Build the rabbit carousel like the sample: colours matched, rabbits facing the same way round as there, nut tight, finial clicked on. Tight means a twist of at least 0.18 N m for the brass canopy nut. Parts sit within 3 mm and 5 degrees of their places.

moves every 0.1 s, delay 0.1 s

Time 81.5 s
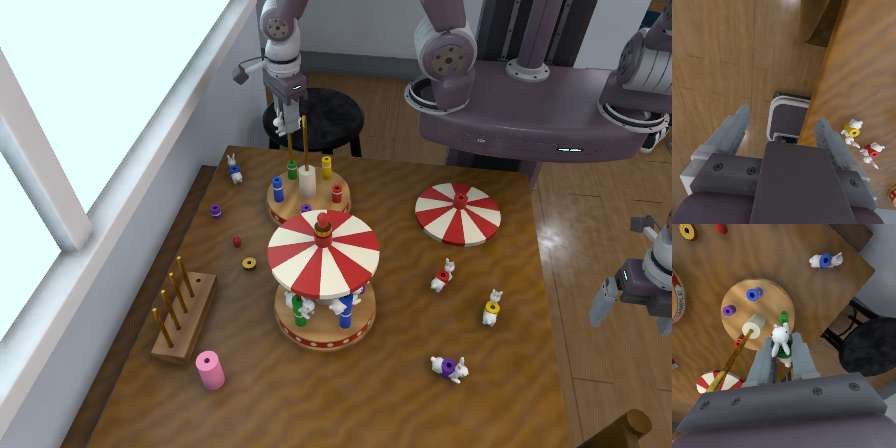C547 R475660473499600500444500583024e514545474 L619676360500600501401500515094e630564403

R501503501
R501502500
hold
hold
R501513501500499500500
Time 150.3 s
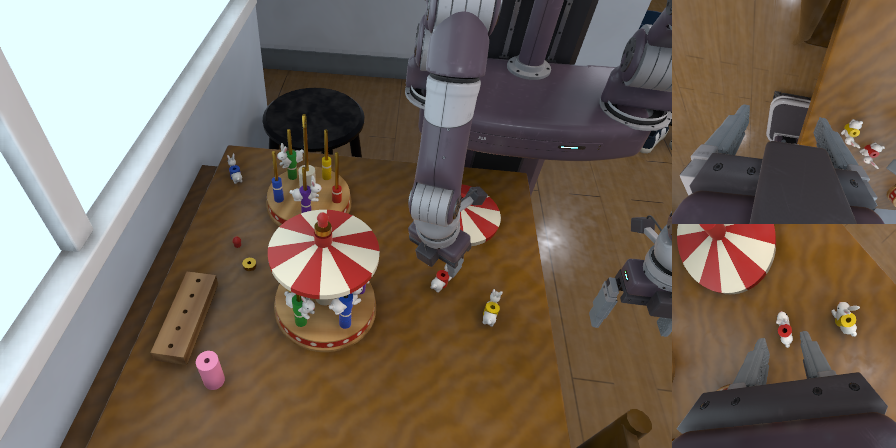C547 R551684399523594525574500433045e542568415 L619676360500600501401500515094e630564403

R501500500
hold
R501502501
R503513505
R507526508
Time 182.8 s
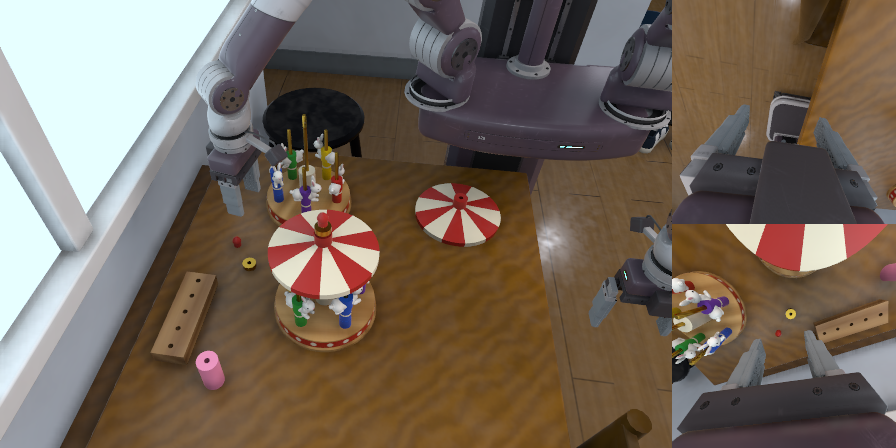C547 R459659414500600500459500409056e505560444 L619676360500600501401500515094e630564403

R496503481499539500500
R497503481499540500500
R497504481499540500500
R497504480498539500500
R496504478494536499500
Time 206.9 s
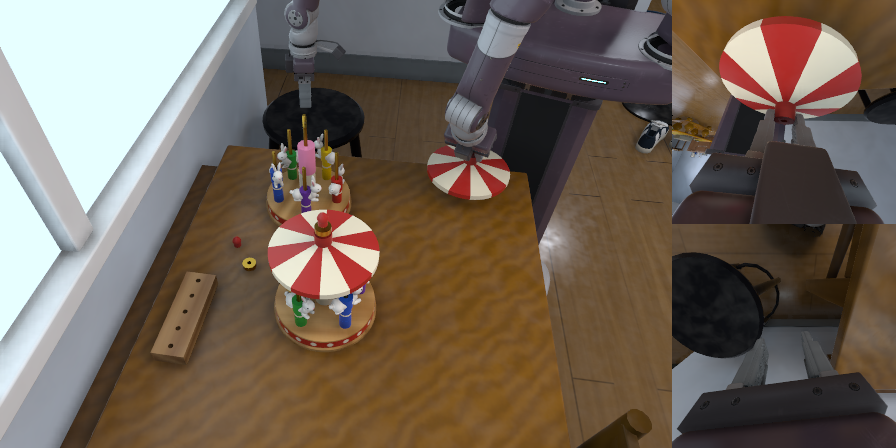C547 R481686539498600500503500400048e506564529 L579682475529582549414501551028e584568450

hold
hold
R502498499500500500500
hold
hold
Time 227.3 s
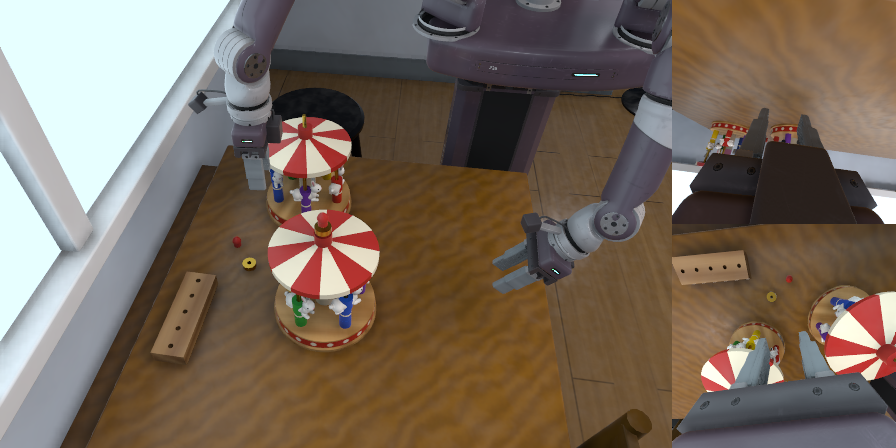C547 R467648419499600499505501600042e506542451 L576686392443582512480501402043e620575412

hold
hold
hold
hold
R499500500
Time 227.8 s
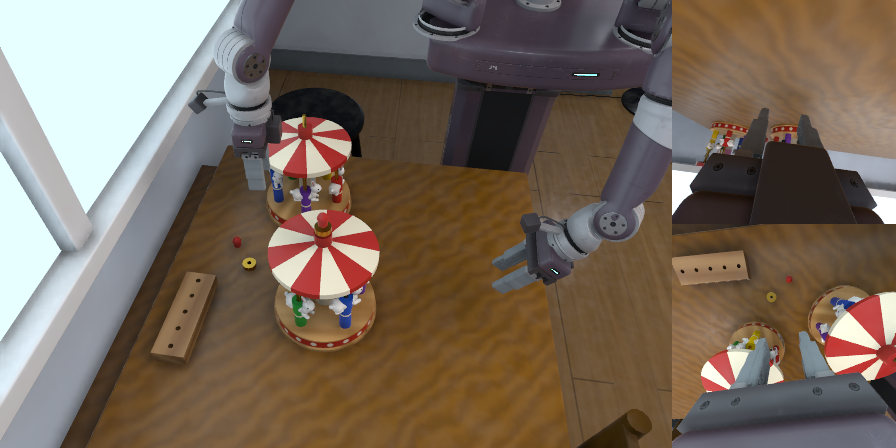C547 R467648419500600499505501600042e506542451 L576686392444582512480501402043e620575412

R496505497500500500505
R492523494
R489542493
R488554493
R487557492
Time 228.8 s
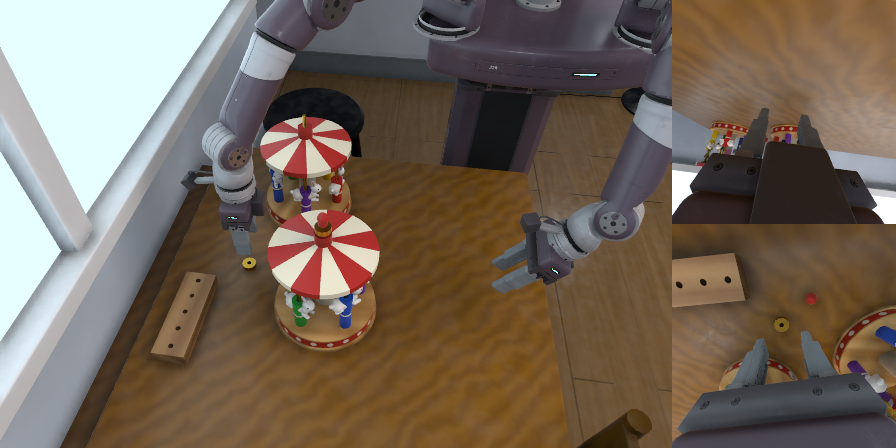C547 R457686412500600500506500600047e495579443 L576686392444582512480501402043e620575412

R500504500
hold
R501499501
R501501501
R501511501
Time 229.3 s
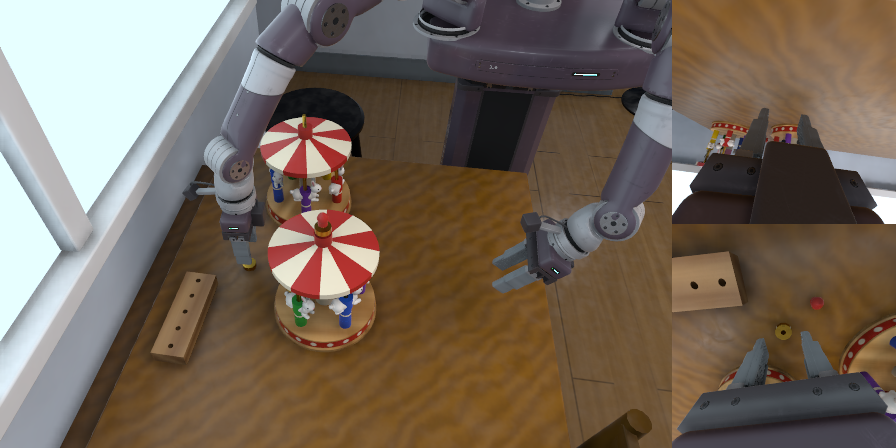C547 R456690412500600499506501600047e494583443 L576686392443582512480501402043e620575412

R500522500
R500526500
R501522500
R501512501
hold
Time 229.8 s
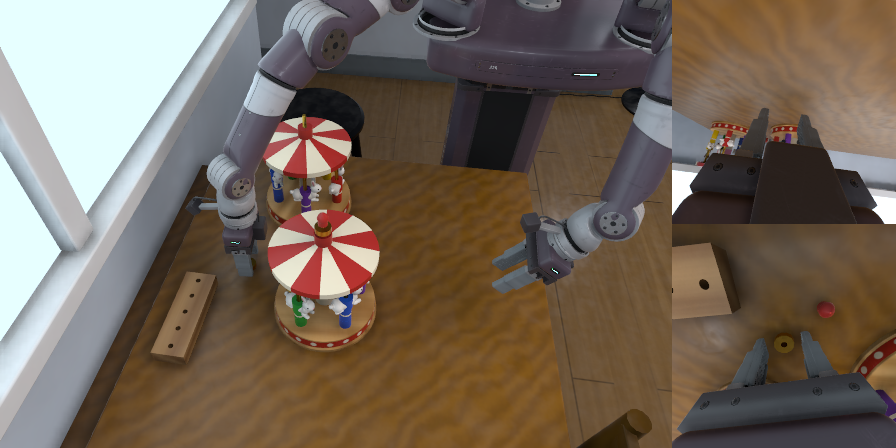C547 R456701412500600499506501600047e494594443 L576686392444582512480501402043e620575412

hold
hold
hold
R501499500500500500460
R501499500500500500460
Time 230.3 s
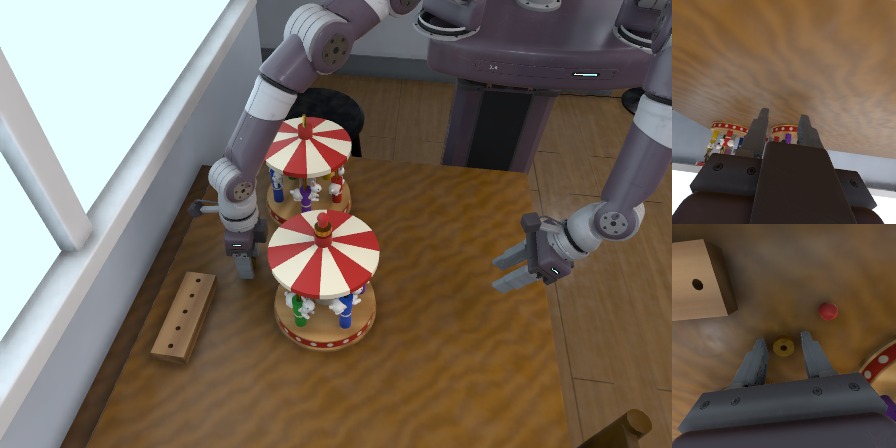C547 R456702412500600499506501600045e494595443 L576686392444582512480501402043e620575412

R501499501500500500469
hold
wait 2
R501481501
R501462501
R502445502
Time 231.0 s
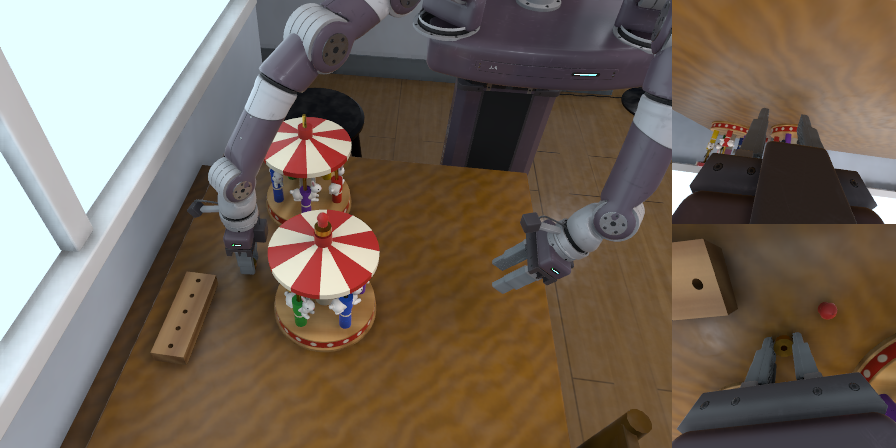C547 R456700412500600499506501600026e494593443 L576686392444582512480501402043e620575412

R505437506
R509435515
R515438525
R521443534
R525447540
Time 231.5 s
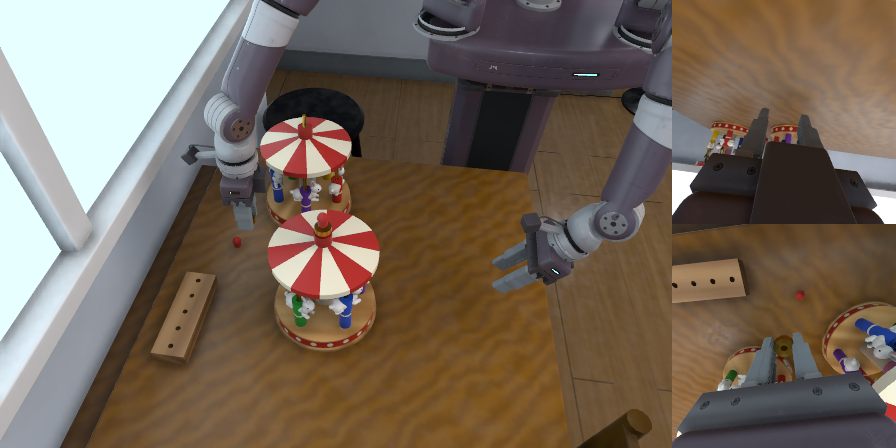C547 R459670417499600499506501600026e497561447 L576686392444582512480501402043e620575412

R527451544
R528453546
R529454547
R529454547
R528457546
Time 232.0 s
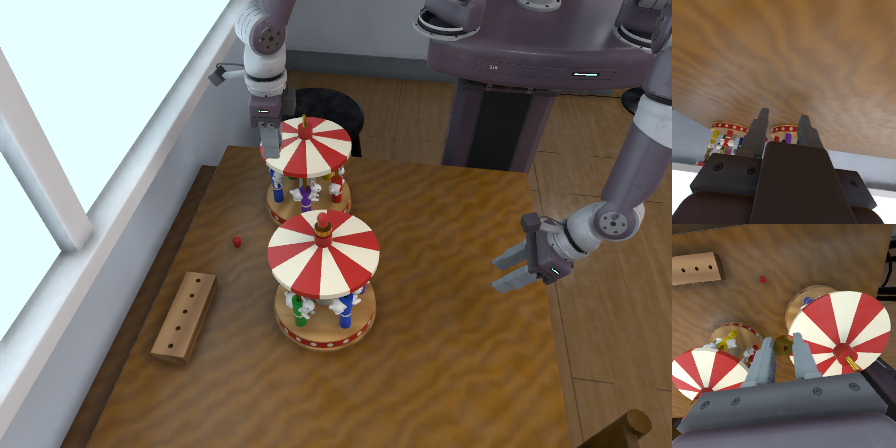C547 R473645439499600498506502600026e509532463 L576686392444582512480501402043e620575412

R526462543
R521481534
R515501524
R508519513
R503526505
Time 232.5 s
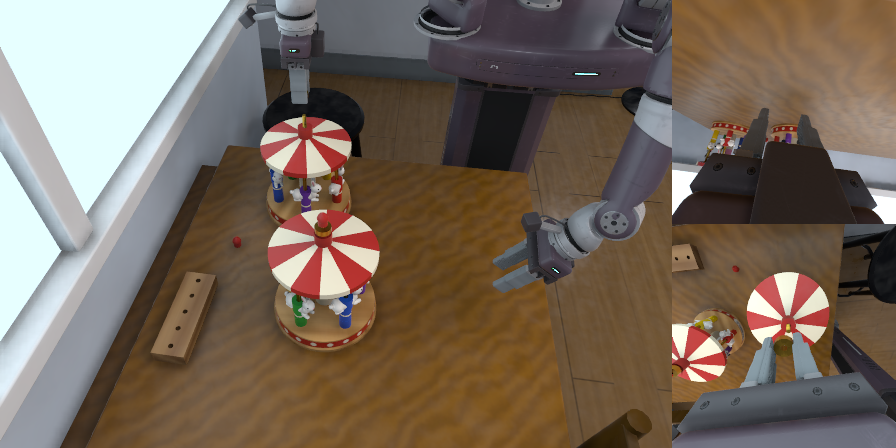C547 R484632458499600499506501600026e522520477 L576686392443582512480501402043e620575412

R501519501
hold
hold
hold
R501499501
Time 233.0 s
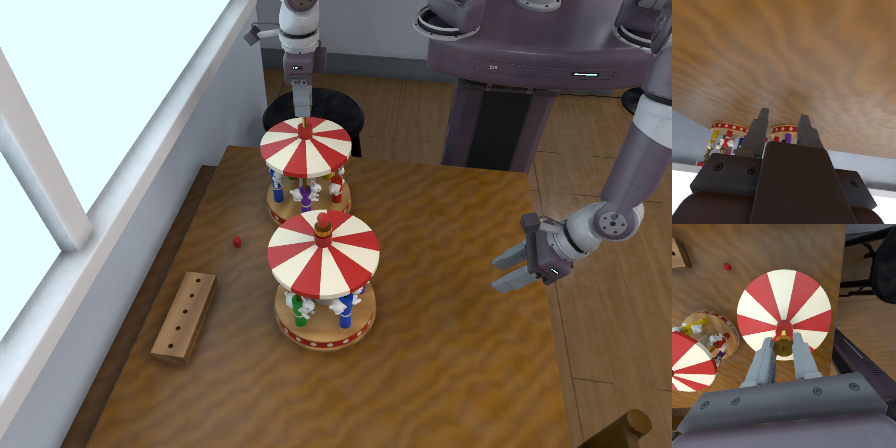C547 R485640459500600500506500600026e518523475 L576686392444582512480501402043e620575412

R500501501
R500503501
R501504501
R502504501
R502504501
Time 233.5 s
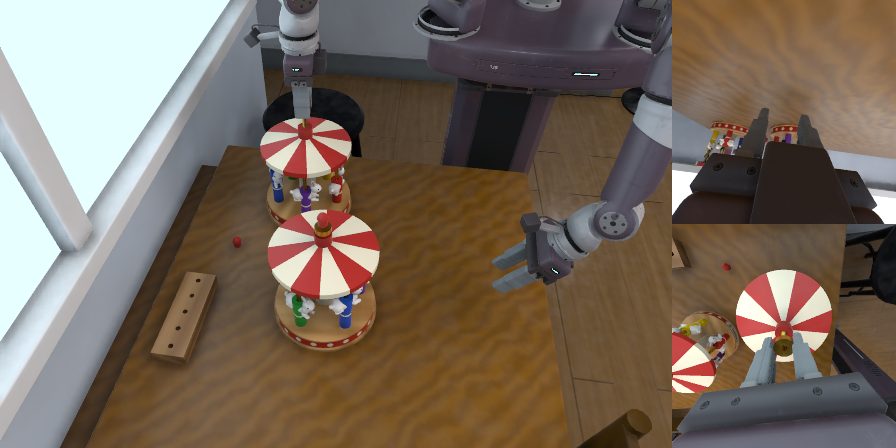C547 R485641460500600500506500600026e517524475 L576686392444582512480501402043e620575412

R502504501
R501505501
R501504501
R501504501
R502504501
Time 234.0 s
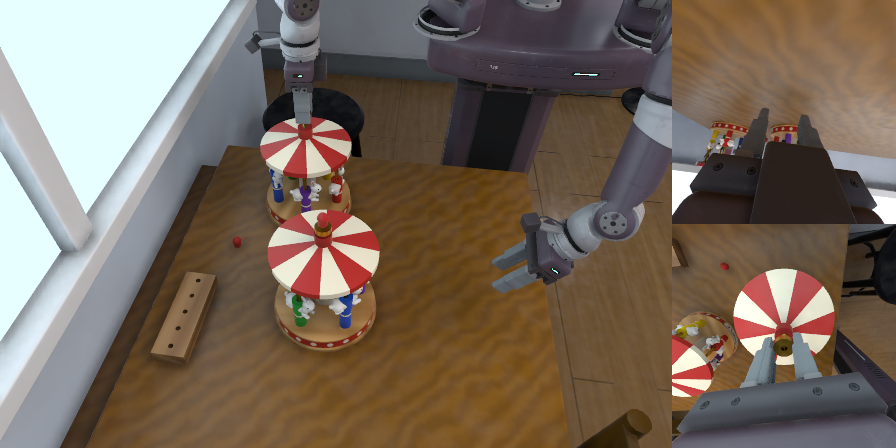C547 R485644459500600500506500600026e515526474 L576686392444582512480501402043e620575412

R502504501
R501504501
R501505501
R502504501
R502502501
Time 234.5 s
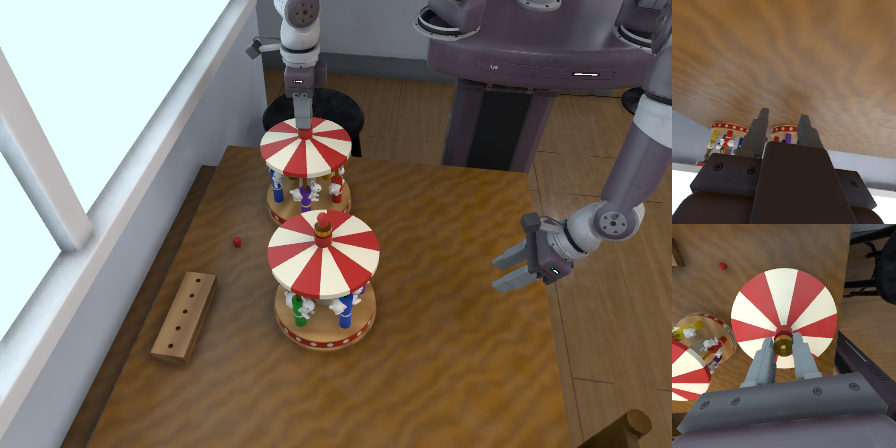C547 R485647459500600500506500600026e513528473 L576686392444582512480501402043e620575412

hold
hold
R502500502500522500500
R502500502500544500500
R502500501500553500500
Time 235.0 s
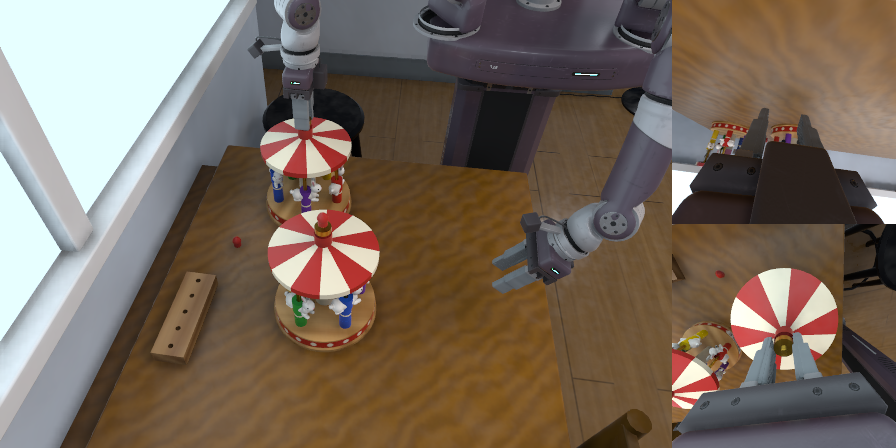C547 R484648459499600500527501596026e513528473 L576686392444582512480501402043e620575412

R502500501500554500500
R502500501500555500500
R502500501500554500500
R502500501500554500500
R502500501500555500500
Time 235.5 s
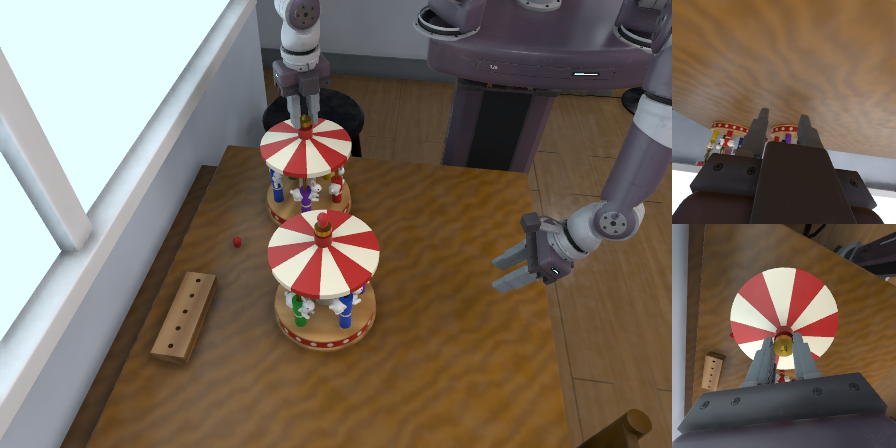C547 R485648459499600500595501532026e513528473 L576686392444582512480501402043e620575412

R501500501500555500500
R501500501500555500500
R501500501500554500500
R501500501500554500500
R501500501500554500500
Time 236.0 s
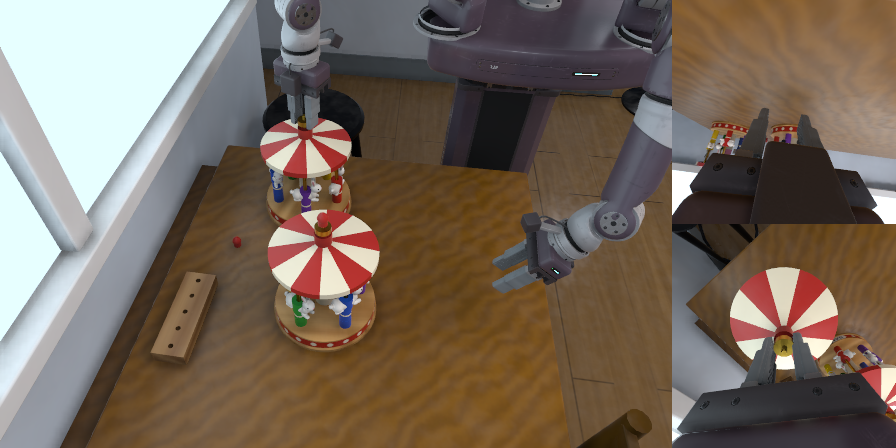C547 R485648459499600500579500439026e513528473 L576686392443582512480501402043e620575412

R501500501500554500500
R501500501500555500500
R501500501500555500500
R501501501500555500500
R501501502500554500500
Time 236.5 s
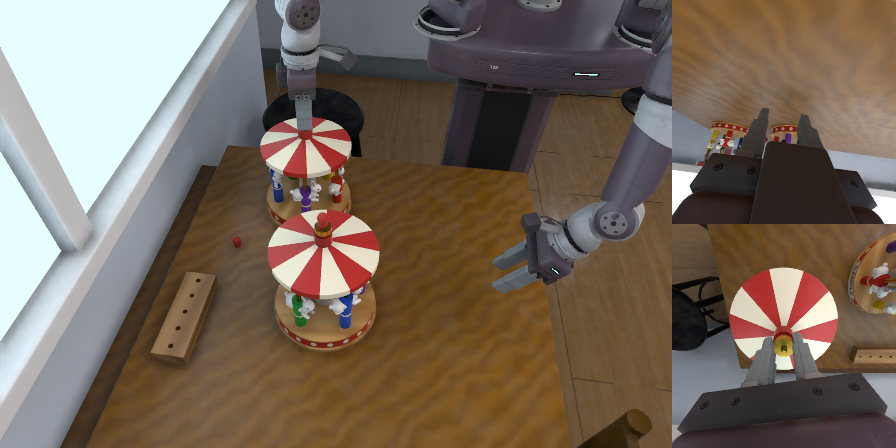C547 R485648459499600500493500400026e513528473 L576686392443582512480501402043e620575412

R501501502500554500500
R501501502500554500500
R501501502500555500500
R501501502500555500500
R501501502500555500500
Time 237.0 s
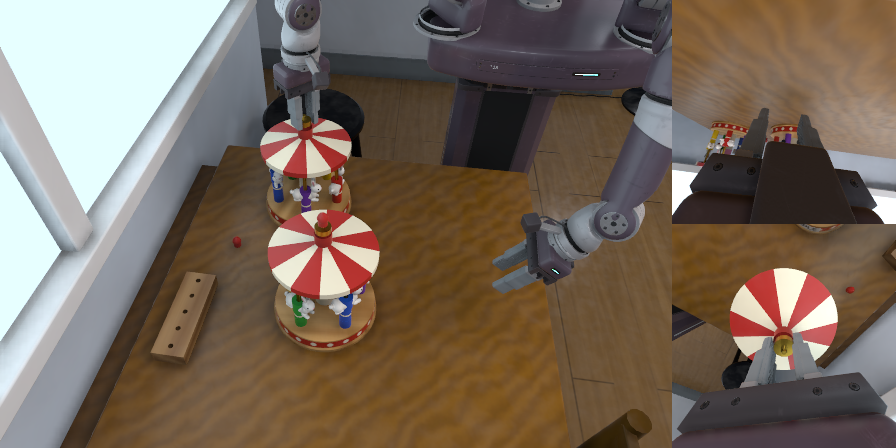C547 R485648459499600499413499450026e513528473 L576686392443582512480501402043e620575412

R501501502500554500500
R501501502500554500500
R501501502500554500500
R501501502500555500500
R502501502500551500500
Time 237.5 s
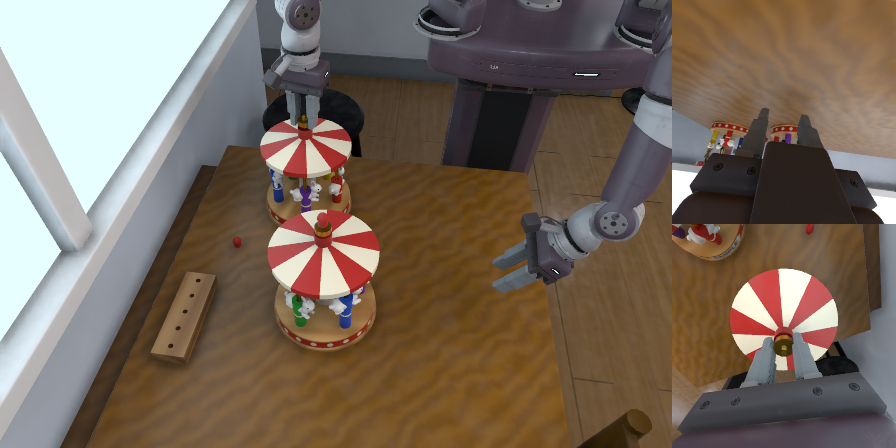C547 R485648459499600499410500544026e513528473 L576686392443582512480501402043e620575412

R502501502500532500500
R502501502500513500500
hold
hold
R501499501
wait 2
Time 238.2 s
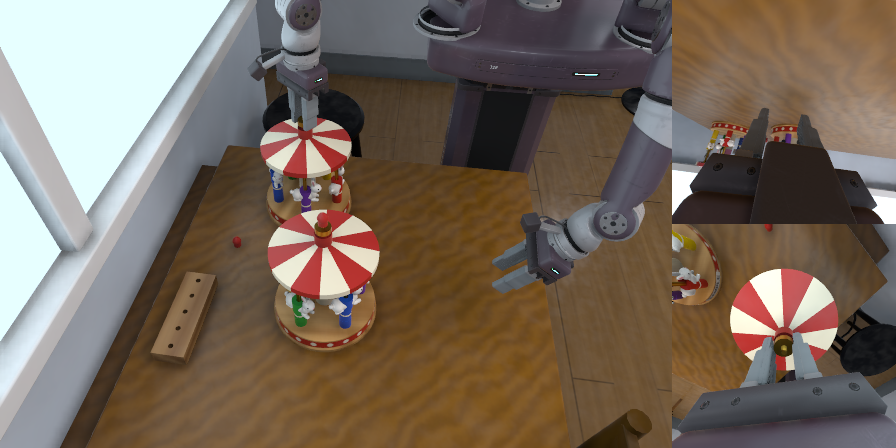C547 R484648459499600499434500575026e513528473 L576686392444582512480501402043e620575412

hold
R501499501500500500513
hold
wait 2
R501499501500499500500
R502499501500482500500
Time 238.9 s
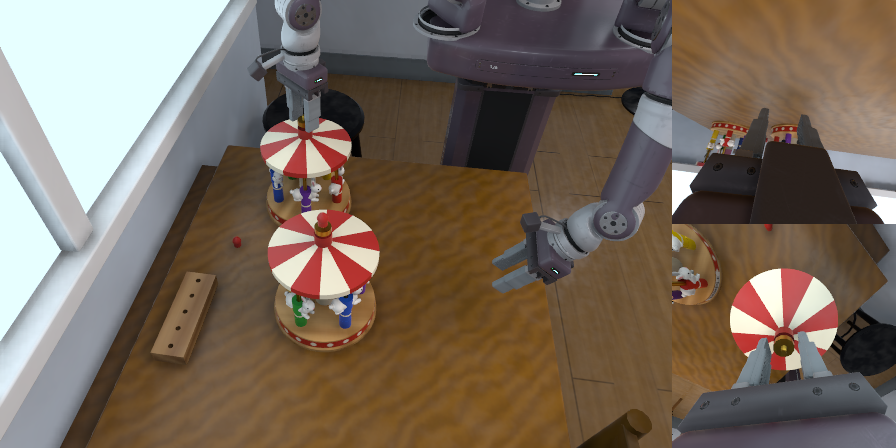C547 R484648459499600499434500575039e513528473 L576686392444582512480501402043e620575412

R502500502500460500500
R502500502500447500500
R501500501500445500500
R501499500500444500500
R501499501500444500500
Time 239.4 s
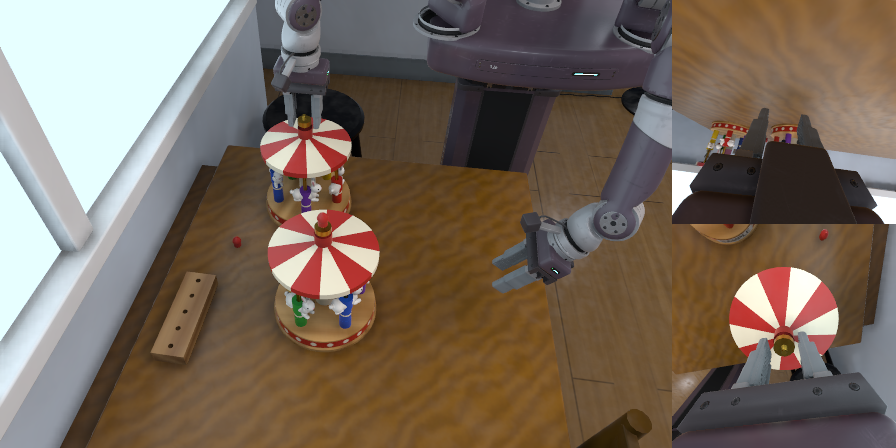C547 R485648459499600500400499507039e513528473 L576686392444582512480501402043e620575412

R501499501500444500500
R501499501500444500500
R501499501500444500500
R501499501499445500500
R501499501499445500500
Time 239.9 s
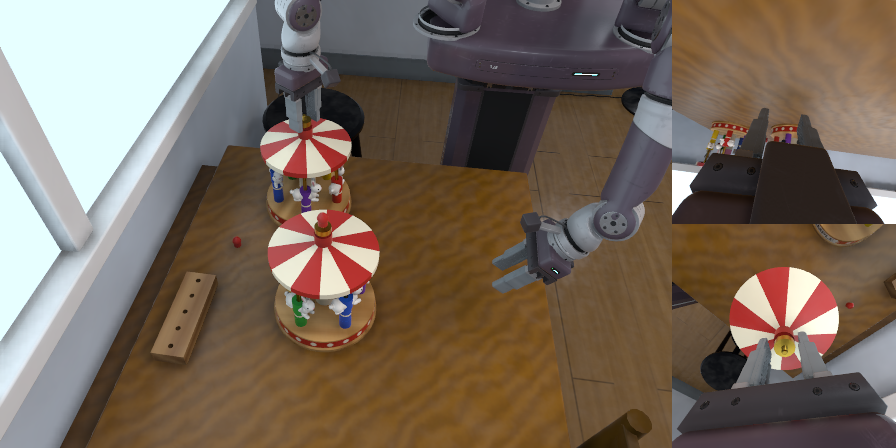C547 R485648460499600500442499418039e513528473 L576686392444582512480501402043e620575412

R501499501500444500500
R501499501500444500500
R501499500500444500500
R501499501500444501500
R501499501500444501500
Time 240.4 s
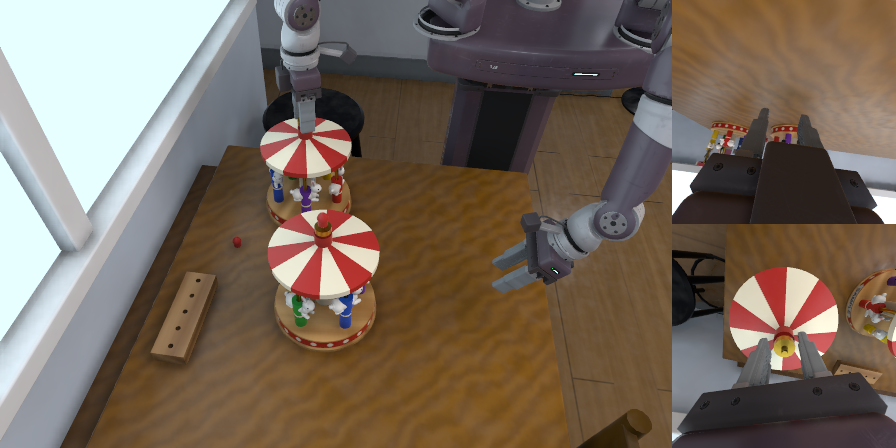C547 R485648459500600499539499408039e513529473 L576686392444582512480501402043e620575412

R502499501500445500500
R502499501500445500500
R501499501500444500500
R501499501500444501500
R501499501500444501500
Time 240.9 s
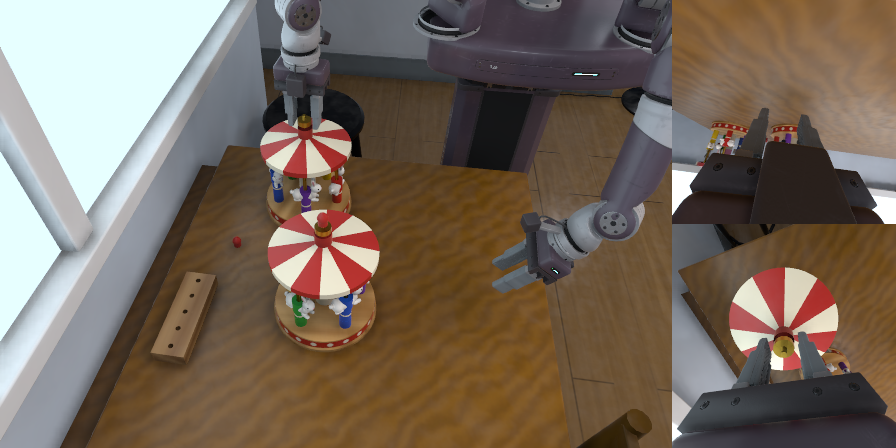C547 R485648459500600499599500485039e513529473 L576686392444582512480501402043e620575412

R501499501500444500500
R501499501500445500500
R501499501500445500500
R501499501500444501500
R501499500500444501500
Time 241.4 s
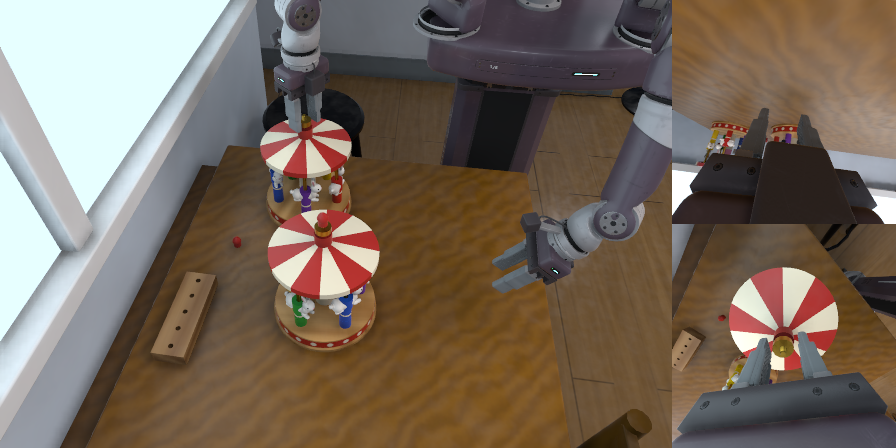C547 R485648460500600500565501576039e513529473 L576686392444582512480501402043e620575412

R501499501500445500500
R501499501500446500461
R501499501500462500500
R502499501500484500500
hold
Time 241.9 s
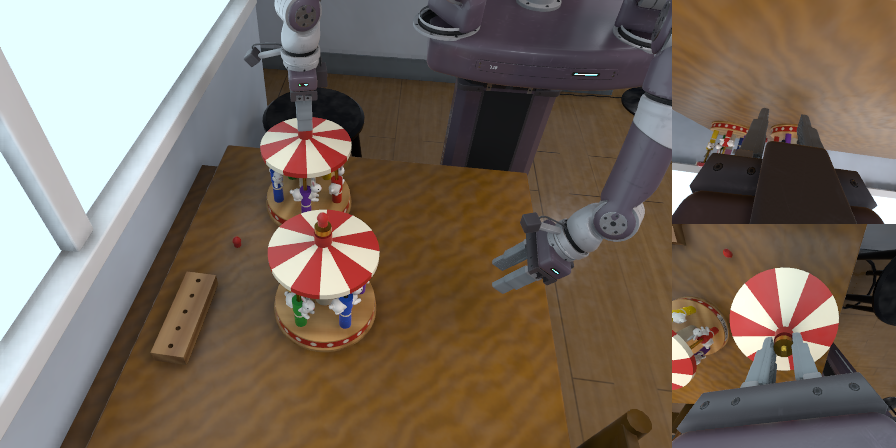C547 R485648459499600500487500599025e513529473 L576686392444582512480501402043e620575412

R501499501500502500500
R501499501500518500500
R501499502500540500500
R501499502500552500500
R501499501500556500500
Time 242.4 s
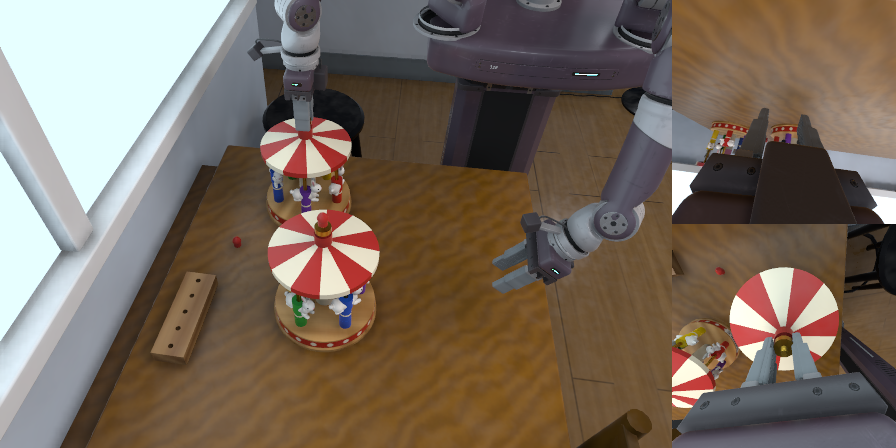C547 R485648459499600500523501597025e513529473 L576686392443582512480501402043e620575412

R502499501500556500500
R502499501500555500500
R501499501500556500500
R501499502500556500500
R501499502500556500500
